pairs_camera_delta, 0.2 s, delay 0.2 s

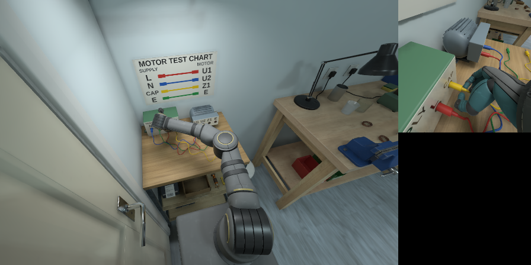R -147 -21 885, -37 19 91, 93 5 37, 4, tips 15 25 90, 16 48 90, 6 37 62. Base. Head -14 48. Camera 693, 0 -68 -74

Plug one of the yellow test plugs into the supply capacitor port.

position x=+0 y=-5 z=+4 rotation rx=+0.1 ry=-0.2 rz=-0.2 grip=-1 thumb thumb_x=+0 thumb_y=-1 thumb_z=+0 index index_x=+0 index_y=-5 index_z=+1 middle middle_x=+0 middle_y=+0 middle_z=+1 | base forward=+0 left=+0 turn_left=+0.0
